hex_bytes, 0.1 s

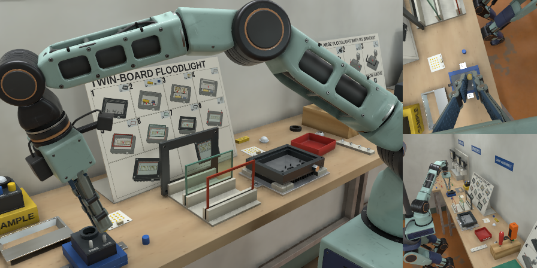R -184 384 603, 25 95 20, 63 0 -78, 13. Base. Camera 483, 0 35 94, 100 0 0

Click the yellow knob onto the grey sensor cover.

800800800800800800FF1800800800
